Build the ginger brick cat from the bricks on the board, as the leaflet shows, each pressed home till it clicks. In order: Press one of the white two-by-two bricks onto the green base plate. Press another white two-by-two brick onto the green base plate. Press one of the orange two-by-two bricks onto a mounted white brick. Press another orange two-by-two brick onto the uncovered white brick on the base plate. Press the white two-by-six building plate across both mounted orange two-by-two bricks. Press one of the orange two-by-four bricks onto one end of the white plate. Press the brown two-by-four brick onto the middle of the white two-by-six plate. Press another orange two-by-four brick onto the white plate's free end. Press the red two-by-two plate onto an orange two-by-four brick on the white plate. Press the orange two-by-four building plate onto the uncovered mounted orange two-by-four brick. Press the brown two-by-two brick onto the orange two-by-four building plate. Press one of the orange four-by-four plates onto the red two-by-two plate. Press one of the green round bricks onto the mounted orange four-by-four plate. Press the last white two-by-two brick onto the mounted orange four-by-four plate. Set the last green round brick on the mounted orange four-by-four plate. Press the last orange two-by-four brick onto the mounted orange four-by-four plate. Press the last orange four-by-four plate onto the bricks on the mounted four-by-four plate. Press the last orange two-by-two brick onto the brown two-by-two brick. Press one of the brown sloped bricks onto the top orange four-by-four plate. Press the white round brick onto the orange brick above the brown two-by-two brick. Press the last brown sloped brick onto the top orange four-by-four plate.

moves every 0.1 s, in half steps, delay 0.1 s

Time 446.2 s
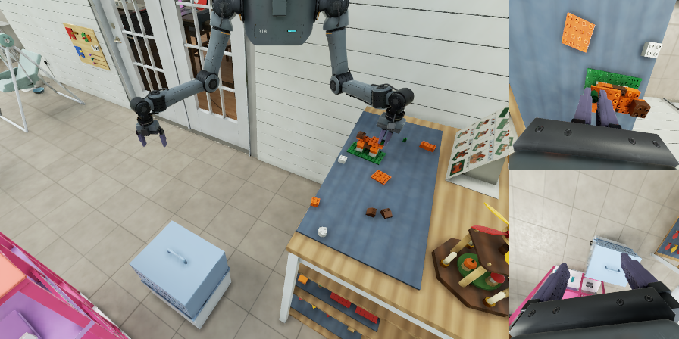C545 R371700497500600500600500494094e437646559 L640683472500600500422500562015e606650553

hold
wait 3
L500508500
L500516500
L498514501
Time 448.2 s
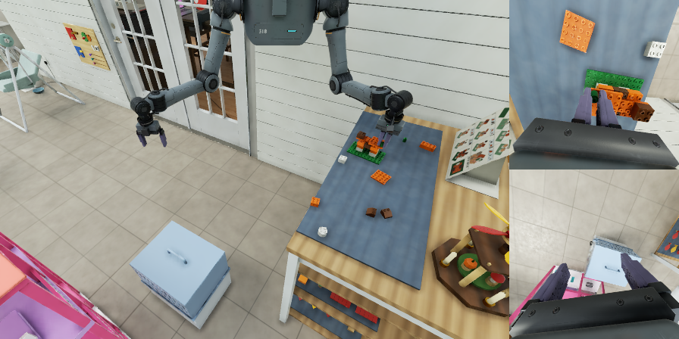C545 R371700497500600500600500494094e437646559 L640685472500600500422500562015e606650553

L498504501
L498506501
hold
hold
hold
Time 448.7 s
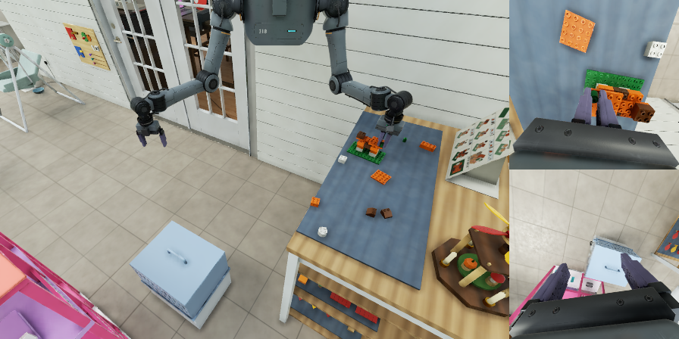C545 R371700497500600500600500494094e437646559 L640686472501600500422500562015e605650553

L499508503
L499510503
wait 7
L498504501
L500500500501500502513
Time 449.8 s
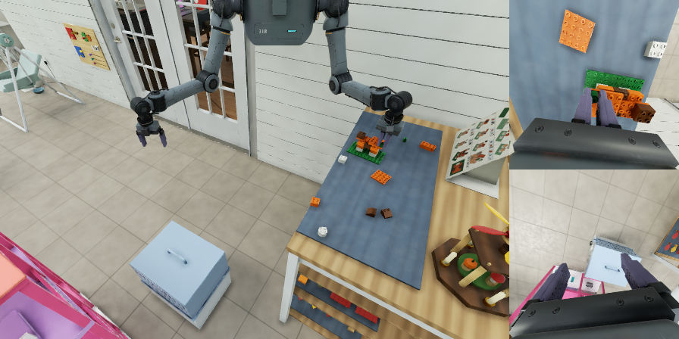C545 R371700497500600500600500494094e437646559 L640686472501600500422500562015e605650553

hold
L500500500500500500500
hold
hold
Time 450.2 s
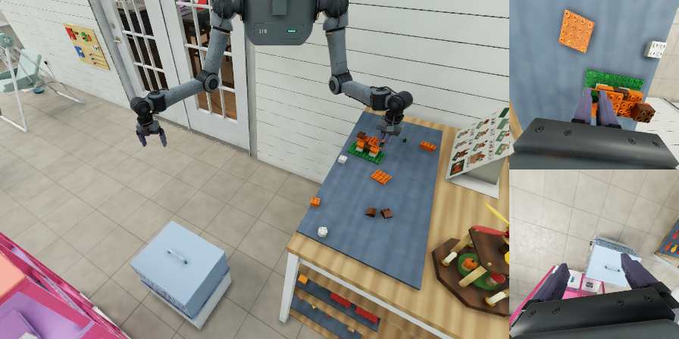C545 R371700497500600500600500494094e437646559 L640686472500600500422500562023e605650553

hold
L500496500
L500480500
L497464499
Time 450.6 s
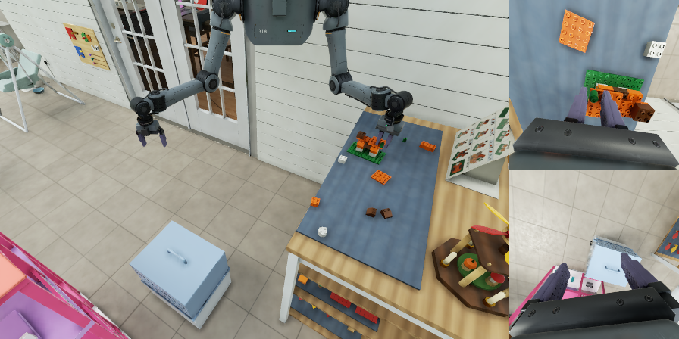C545 R371700498500600500600500494094e437646559 L640685472500600500422500562028e606650553

L487462499
L470472498500498500500
L442488500500496500500
L419504500500496500521
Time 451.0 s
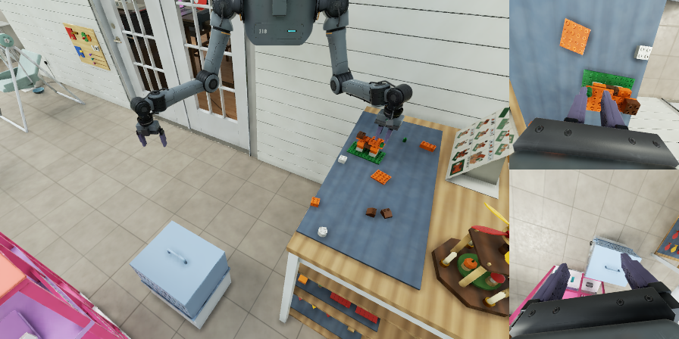C545 R371700497500600500600500494094e437646559 L633678472500600500421500561028e606650554

L406522500
L404534501500498500500
L408546500500496500500
L416554499501496502500
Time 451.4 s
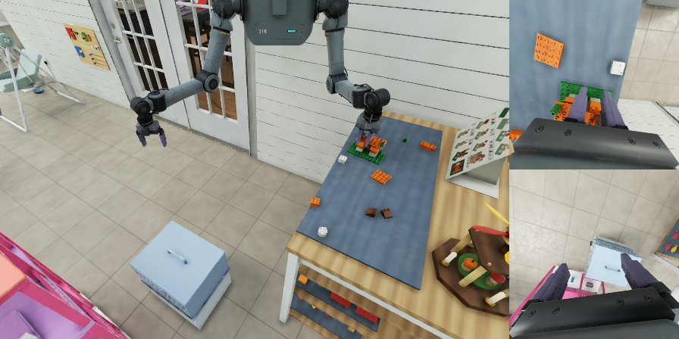C545 R371700497500600500600500494094e437646559 L612685472501600500420501559037e601652558

L434556499501496502500
L451556501
L471546502500498500500
L485532501
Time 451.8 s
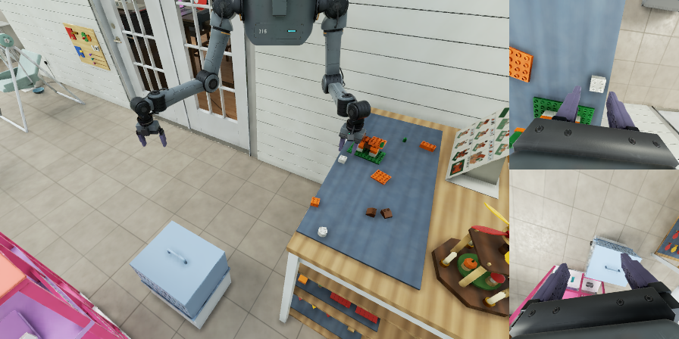C545 R371700498500600500600500494094e437646559 L601697472500600501418500558049e596653560

L495516498
L497504499498500501500
hold
hold
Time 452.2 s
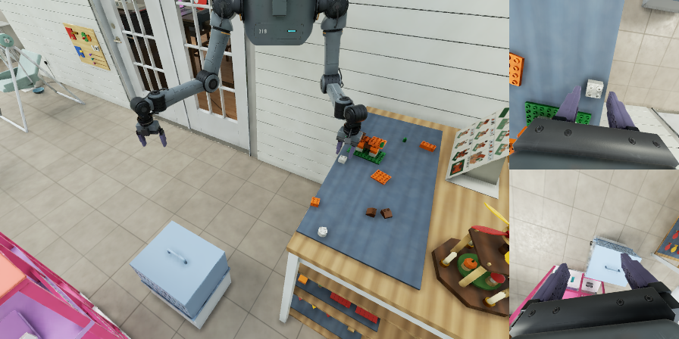C545 R371700497500600500600500494094e437646559 L600699472500600500418500557049e595653561

L500512500
L500522500
L500530500500498500500
L500534500
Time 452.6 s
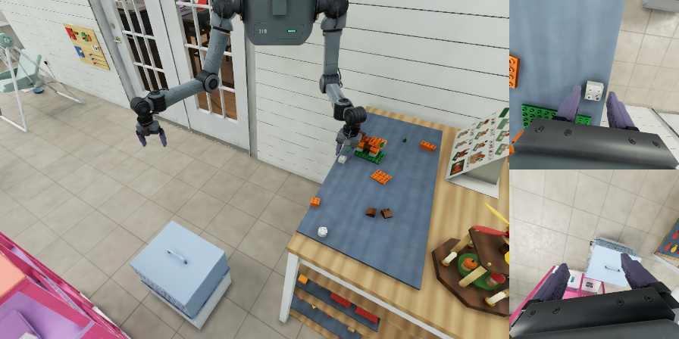C545 R371700497500600500600500494094e437646559 L600703472500600500418500557049e593654561

L500526500
L500514500
hold
hold
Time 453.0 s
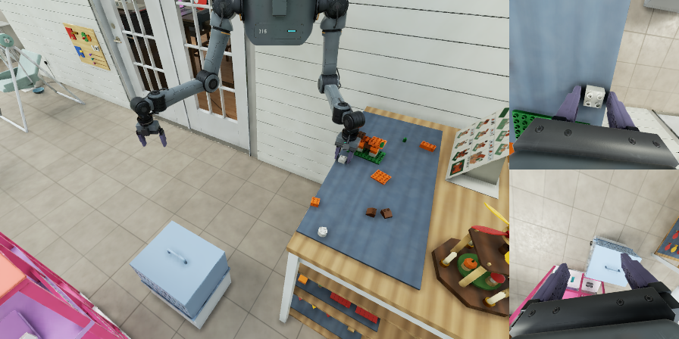C545 R371700497500600500600500494094e437646559 L600707472500600500417500557049e592654561

L500500500500500500460
L500500500500500500460
L500500500500500500460
L500500500500500500460
L500500500500500500469
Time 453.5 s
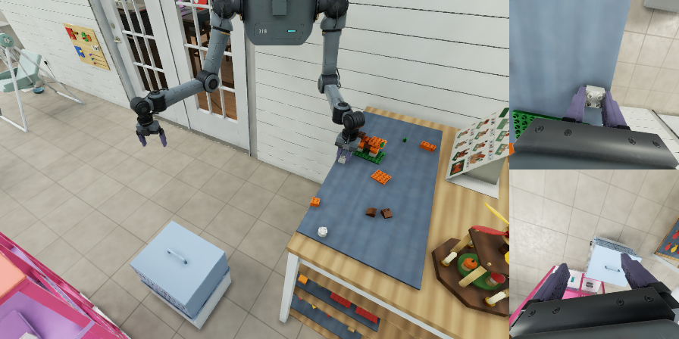C545 R371700497500600500600500494094e437646559 L600707472500600500417500556031e592654561

hold
L500498500
L502484499500502500500
L507466502
L520448503500502500500
L536438506e519498499
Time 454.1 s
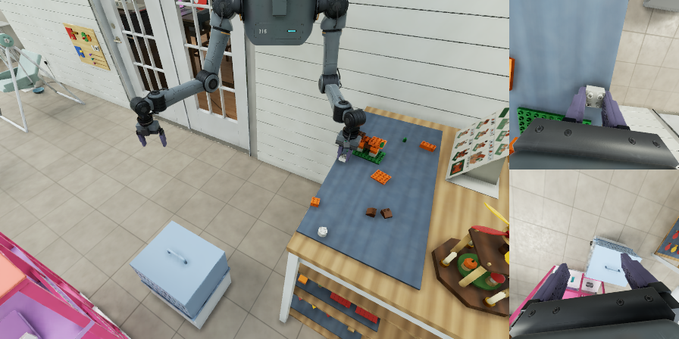C545 R371700497500600500600500494094e437646559 L601702472500600500418500557031e595654561

L554434508502502499500
L568436511502504499500
L579442512500504500500
L583450512
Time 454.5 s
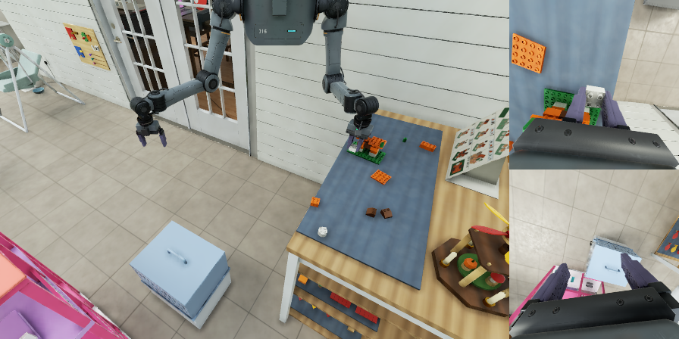C545 R371700497500600500600500494094e437646559 L614688474500600500419500559031e600653560

L586458513500502500500
L586464513
L580474513500504500500
L568484511
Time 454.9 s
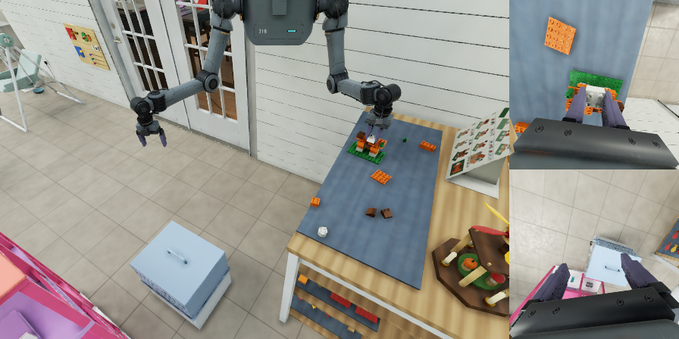C545 R371700497500600500600500494094e437646559 L633679477500600500420500561031e605651558

L548496508
L529502504
L514502503502502499500
hold
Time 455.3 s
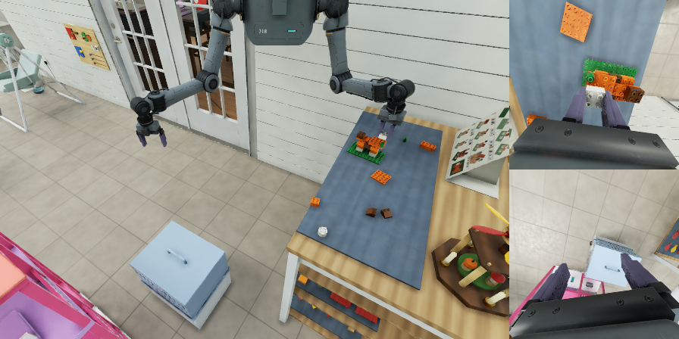C545 R371700497500600500600500494094e437646559 L642678479500600500421500562031e608650557

L502500499
L500502500
hold
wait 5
L499500498
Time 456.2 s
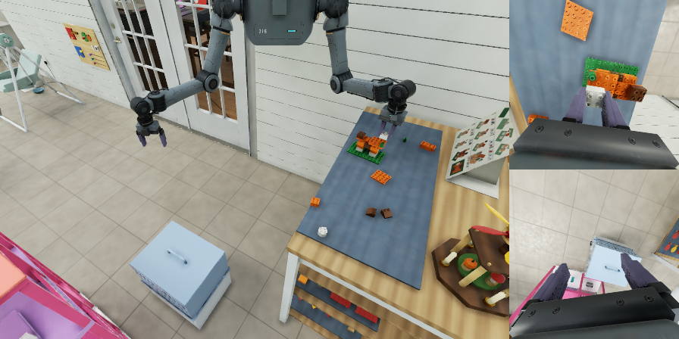C545 R371700497500600500600500494094e437646559 L642678479500600501422500562031e608650557

hold
L500500500
hold
L500504500
L499510498
